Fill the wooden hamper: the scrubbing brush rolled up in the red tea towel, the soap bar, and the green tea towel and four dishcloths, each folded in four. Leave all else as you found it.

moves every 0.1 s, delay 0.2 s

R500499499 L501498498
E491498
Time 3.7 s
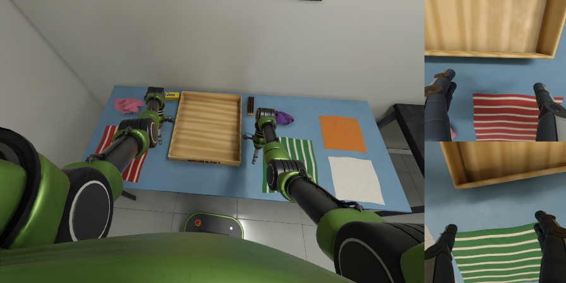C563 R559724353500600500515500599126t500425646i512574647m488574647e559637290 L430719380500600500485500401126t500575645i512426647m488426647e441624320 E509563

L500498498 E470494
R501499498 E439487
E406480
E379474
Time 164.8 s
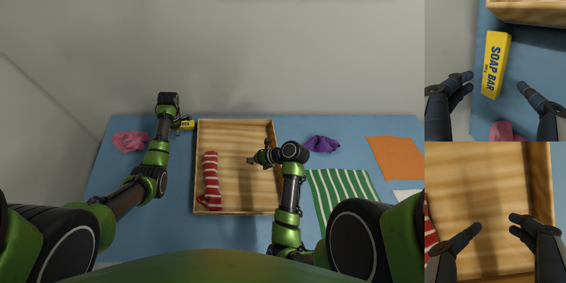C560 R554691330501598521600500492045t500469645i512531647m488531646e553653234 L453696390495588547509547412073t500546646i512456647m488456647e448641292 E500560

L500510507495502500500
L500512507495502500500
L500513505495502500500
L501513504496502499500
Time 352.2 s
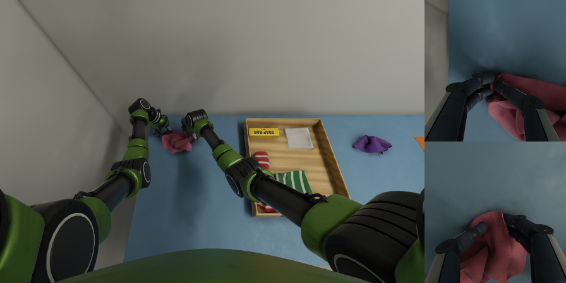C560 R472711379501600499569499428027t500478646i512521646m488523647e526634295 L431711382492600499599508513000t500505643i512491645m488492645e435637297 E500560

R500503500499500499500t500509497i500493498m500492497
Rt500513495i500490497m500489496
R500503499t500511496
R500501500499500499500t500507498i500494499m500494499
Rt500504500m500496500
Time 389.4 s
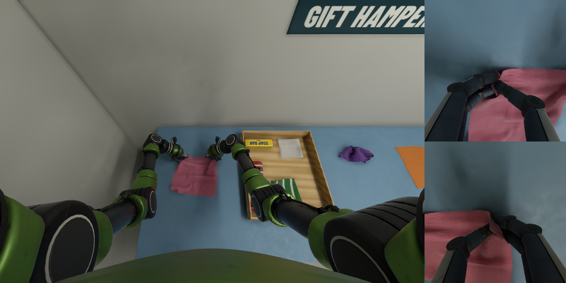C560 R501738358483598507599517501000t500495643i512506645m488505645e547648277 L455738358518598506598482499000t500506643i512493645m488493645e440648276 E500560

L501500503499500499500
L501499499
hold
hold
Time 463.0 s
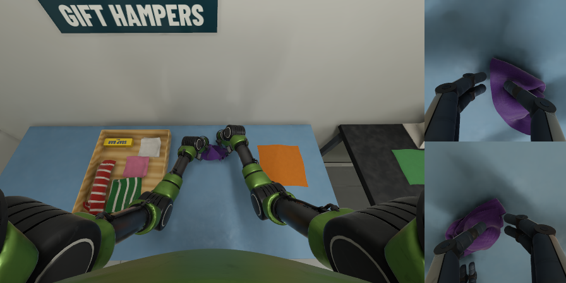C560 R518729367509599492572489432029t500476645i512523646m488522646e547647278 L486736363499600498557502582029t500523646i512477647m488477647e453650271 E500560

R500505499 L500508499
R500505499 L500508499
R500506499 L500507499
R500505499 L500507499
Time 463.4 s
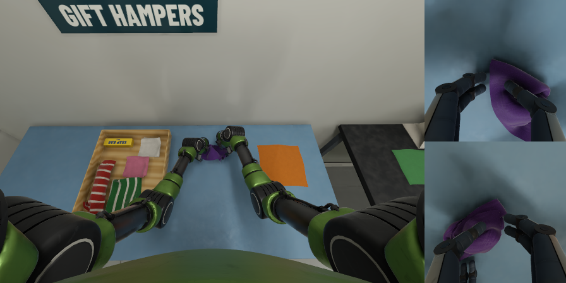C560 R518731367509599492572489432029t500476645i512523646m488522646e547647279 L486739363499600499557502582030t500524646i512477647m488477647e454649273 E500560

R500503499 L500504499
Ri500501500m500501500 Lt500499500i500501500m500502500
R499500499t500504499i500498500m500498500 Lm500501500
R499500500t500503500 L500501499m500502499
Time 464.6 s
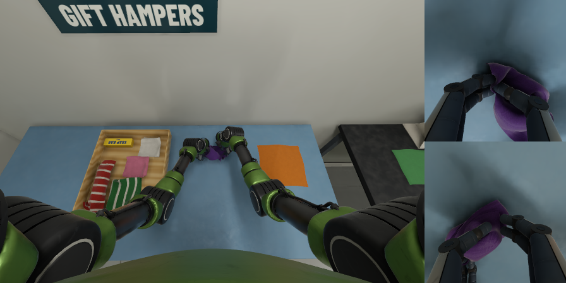C560 R517733368509599492572489432014t500485643i512517645m488516645e546646281 L486742363498600497557503582000t500506639i512493642m488493643e454648275 E500560

Rt500494502i500503502m500504502 Lt500503502i500499501m500499501
Lt500503502i500499501m500499501
Lt500503502i500498501m500498501
Lt500503502
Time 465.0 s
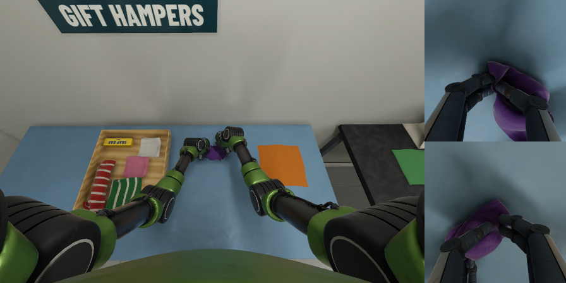C560 R517733368509599492572489432013t500485644i512515646m488515646e546646281 L486742364497600497557504582000t500509643i512491645m488492645e455648276 E500560

Lm500499501
Lt500503501i500499501m500499501
Rt500498500i500502500m500502500 Lt500503501
R501499499503500503500 Lt500504501i500498500m500498500
R501500498506500507500t500497500i500504500m500503500 Lt500505501i500497500m500496500
R502501497509500510500i500503500 L500501500499500500500t500506502i500496501m500495501
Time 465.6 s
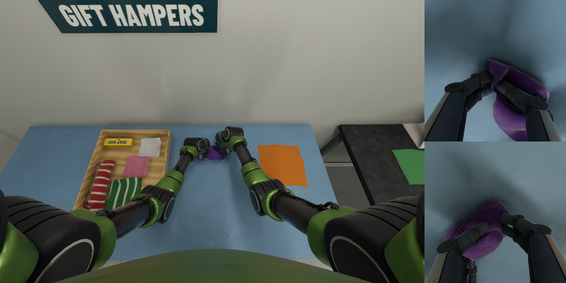C560 R517733368508599493572489432021t500480645i512518647m488519647e546646281 L486742364497600497557504582004t500510644i512489646m488490646e455648276 E500560

R502501498510500510500m500502500 L501501500t500504502i500498501m500497501
R502502499508500507500 L501501500499500501500t500505502
R501503499504500504500 L501502500499500501500t500504502
R500504500 L501502500499500501500t500499500i500504499m500504499
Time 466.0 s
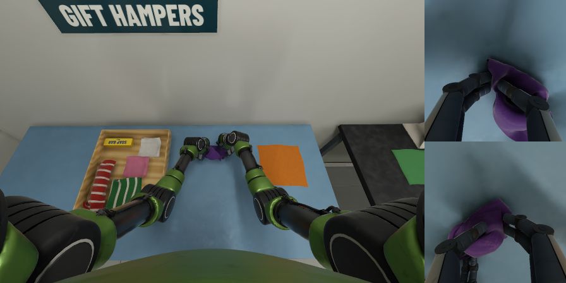C560 R518734368497600503572504431026t500478645i512522647m488521647e549649275 L486742364497600496557505582009t500512644i512486647m488486647e455648277 E500560

R500505499 L500502500498500501500t500495498i500507497m500507497
R500505499 Lt500491496i500510496m500510496
R500505499 L500502499498500501500t500492497i500508497m500508497
R500504499 L501501499498500501500
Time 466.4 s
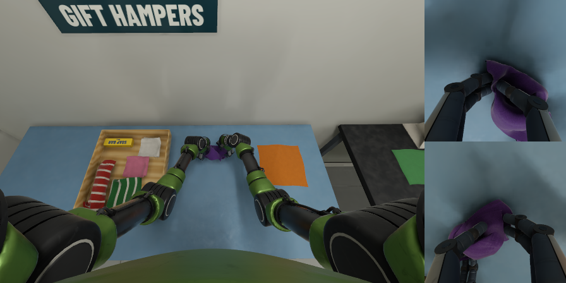C560 R518736368495600505572507431027t500478645i512522647m488521647e549649274 L486742365496600495556507582002t500509643i512490645m488490645e456647278 E500560

Rm500499500 L501500499498500502500
R499500499t500503499i500497499m500497499 Lt500495498m500505498
R499499500t500502500i500497500m500498500 Li500505498
R499499500t500502500i500498500m500498500 L500501500
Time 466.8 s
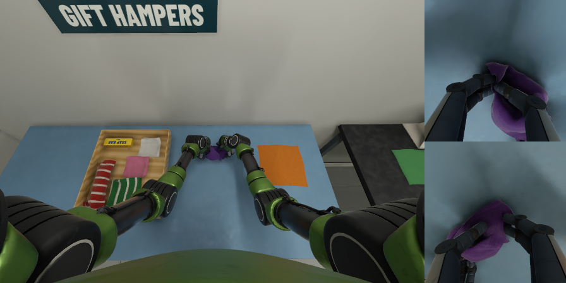C560 R518737368495600505572507431026t500478645i512522647m488521647e549649274 L487742365495600492556509582000t500506642i512493644m488492644e456646280 E500560

R499500500t500500501i500499500m500498500
R498500500t500501500i500498500
Rt500507498i500494498m500494498 L500500499
R498499501t500512496i500491497m500491497
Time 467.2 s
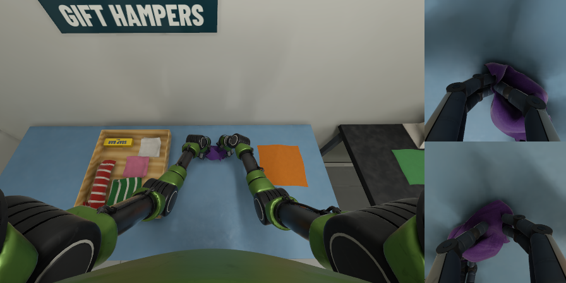C560 R517737368495600505572507431022t500480645i512519646m488519647e549649275 L487742365494600492556510582000t500506642i512493644m488492644e457646281 E500560

Rt500511496i500491497m500491497
R499499501t500508497i500493498m500493498
R499500500i500495499m500495499
Rt500502500i500498500m500497500
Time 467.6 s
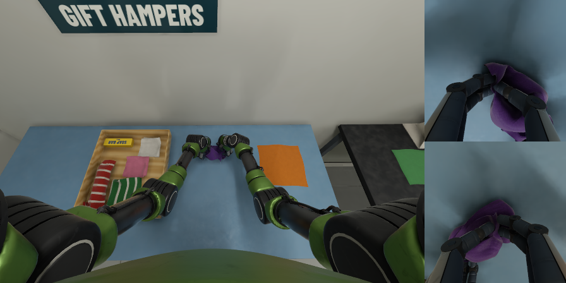C560 R517737368495600505572507431002t500491641i512510644m488510644e549649275 L487742365494600492556510582000t500506642i512493644m488492644e457646281 E500560

Rt500499501i500500501m500500501
Rt500498502i500501501m500501501
R500499499t500497502i500502501m500502501
Rt500497502i500502501m500502501
Rt500497502i500502502
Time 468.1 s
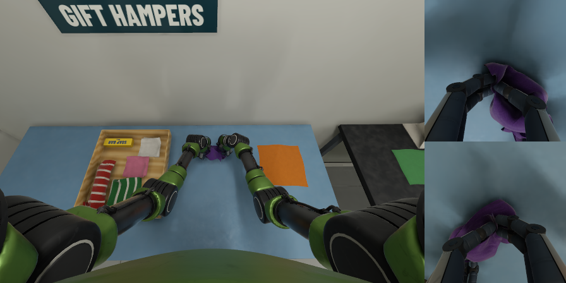C560 R516737369495600505572507431000t500492642i512509644m488508644e549649276 L487742365494600492556510582000t500506642i512493644m488492644e457646281 E500560

Rm500502501
Rt500495502i500505502m500506502
Rt500497501i500503501m500504502
Rm500503501
R499499500i500499500m500499500
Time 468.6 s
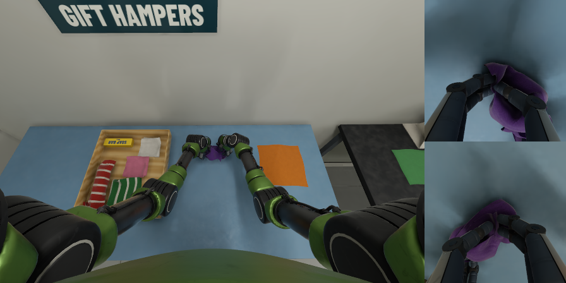C560 R516737369495600505572507431008t500487645i512512646m488511646e549649276 L487742365494600492556510582000t500506642i512493644m488492644e457646281 E500560

R499500501501500501500t500501500i500499500m500499500
R498500501
Rt500504499i500497499m500497499
Rt500502500i500498500m500497500
R499500500t500503499i500497499m500497499
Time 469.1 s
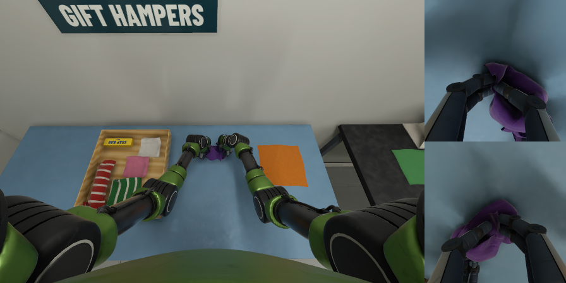C560 R516737369494600506572508431010t500486645i512513647m488513647e549648276 L487742365494600492556510582000t500506642i512493644m488492644e457646281 E500560

Rt500501500i500498500m500498500
R498499501t500503499i500498499m500498499
Rt500501501i500499501m500499501
R498499501t500503501i500496501m500496501
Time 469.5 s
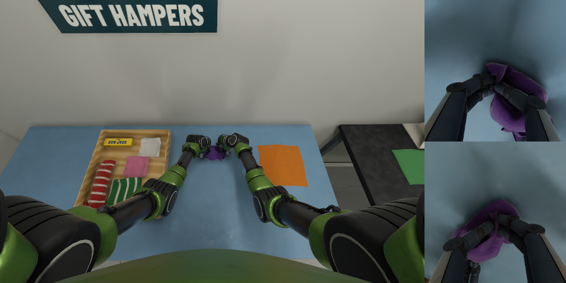C560 R516738369494600506572508431004t500489645i512510646m488510646e549648276 L487742365494600492556510582000t500506642i512493644m488492644e457646281 E500560

Rt500503501
Rt500505500i500494500m500494500
Rt500506499i500494499m500493499
Rt500506499i500493499
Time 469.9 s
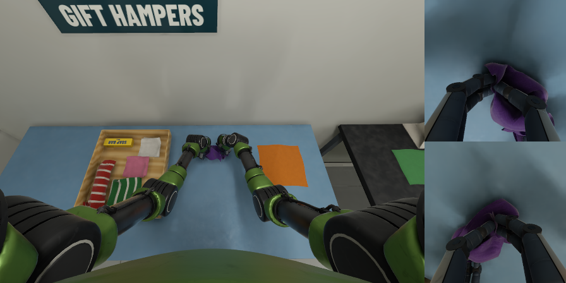C560 R515738370494600506572508431000t500491646i512507647m488507647e548648277 L487742365494600492556510582000t500506642i512493644m488492644e457646281 E500560

Rt500505498i500495498m500496498
Rt500510495i500491496m500491496
Rt500515493i500487494m500487494
Rt500516492i500486494
Ri500487494m500487494
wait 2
R500496499 L500496499
R501492499 L499492499
R502489498 L499488499
